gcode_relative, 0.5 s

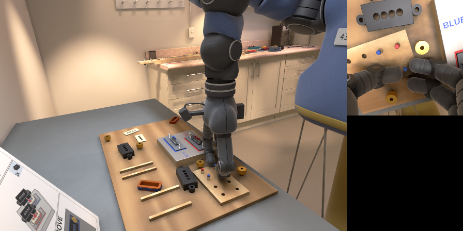R 522 -39 19, 0 0 -100, -31 -95 0, 7, tips 0 -15 159, 15 15 160, -15 14 160. Camera 749 333 319, -30 -89 -36, -94 34 -6

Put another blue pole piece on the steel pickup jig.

G91 G1 X-0.1 Y0.1 Z-0.7 A0.0 B0.0 C0.0 S0.0
M100 (thumb) 0.0 4.6 -0.1
M100 (index) 0.0 -5.2 -0.1
M100 (middle) 0.0 -4.6 1.0
